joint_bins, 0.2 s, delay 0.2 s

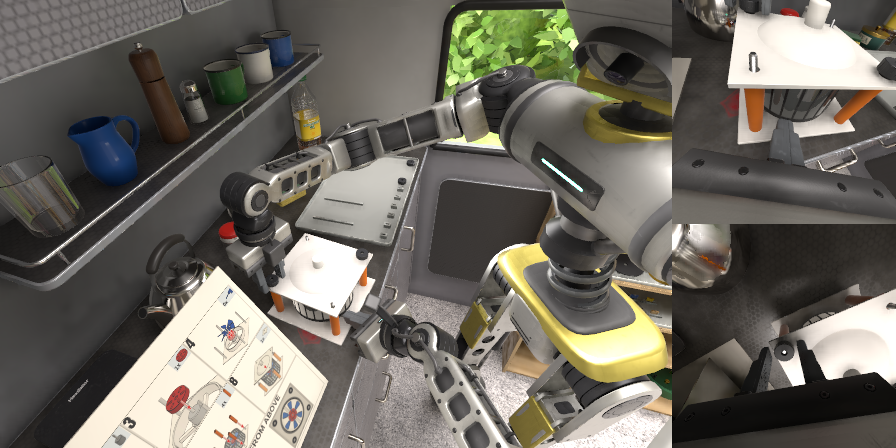R joints 64 26 -59 79 63 -102 93, 520 -158 968, 0 0 -100, -76 -65 0, 36. L joints 48 27 -95 108 -4 -36 60, 379 -91 880, 48 -72 -50, -83 -55 -1, 0. Torso joints 478. Base. Camera 441 306 1491, -10 -74 -66, -98 20 -8

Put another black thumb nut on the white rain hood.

131 128 127 129 131 127 129 83 128 128 128 128 128 128 128 0 128 128 128 128
